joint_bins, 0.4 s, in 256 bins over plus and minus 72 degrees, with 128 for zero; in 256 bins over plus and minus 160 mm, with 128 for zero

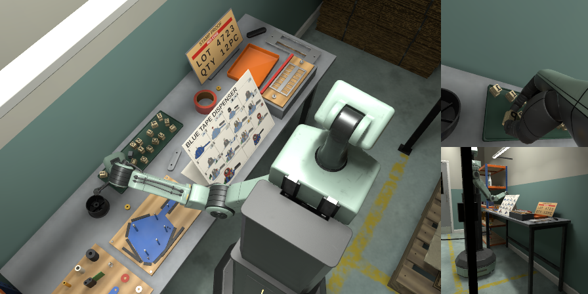R joints -112 37 72 -29 -84 48, -107 688 914, 1 2 -100, 48 88 2, 6, tips 20 38 148, 21 74 149, 8 53 86, -13 49 76. Torso joints 650. Base. Camera -426 -34 2296, 40 29 -87, 55 -84 -2

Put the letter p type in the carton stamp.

130 138 144 129 107 113 0 128 129 128 128 128 128 128 128 123 128 129 124 128 128 128 128
